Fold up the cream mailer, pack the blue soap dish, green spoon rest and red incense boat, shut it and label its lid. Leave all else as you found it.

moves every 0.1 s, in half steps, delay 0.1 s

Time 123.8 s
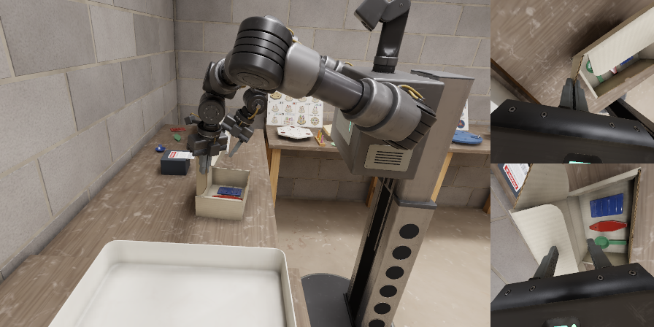C524 R485597493455589506589545489055e522497537 L474598451487598517580500560002e509507388

R499500501497500481500e496506514 L501500501500500500528
R514490501499500496500 L504500504500488500500
R526478498501500504500 L504492504500480500500
R523460498500500503500 L500456497500490500500
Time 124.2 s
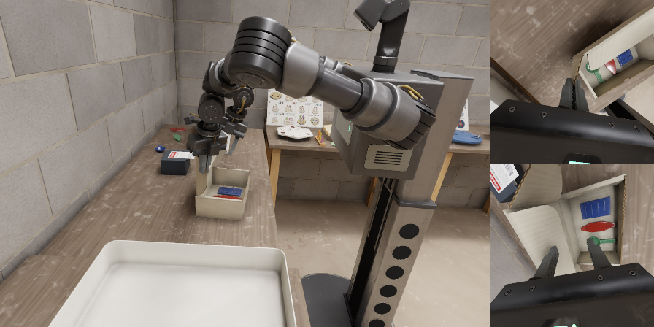C524 R485596493469595504594531489055e522498541 L474598452487598516578500562010e508507389

R513442502500500494500 L495422486503504497500
R503412516498498483500e534446531 L493430474518494487500
R501396534496490474500e540442553 L495468467532474473470
R494418559490466480500e538462598 L495502464540458464500
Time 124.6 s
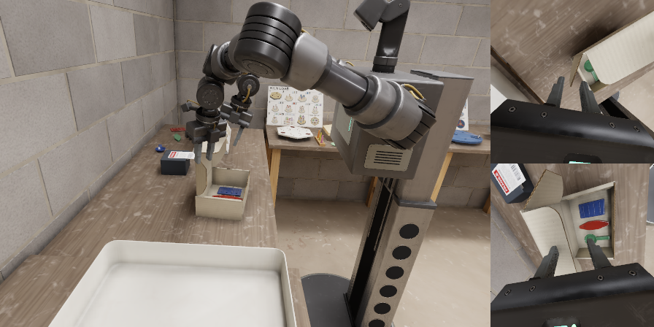C524 R489584494472596503595529489055e527490543 L474587449489597520575494566030e512502384

R487458581484440488460e532492633 L495518467543452461500
R484492598480426496460e531518647 L493524471543448461500
R484504601479422503460e533532640 L493522474543448461500
R488512597478420506463e533540623 L493522474540452464500
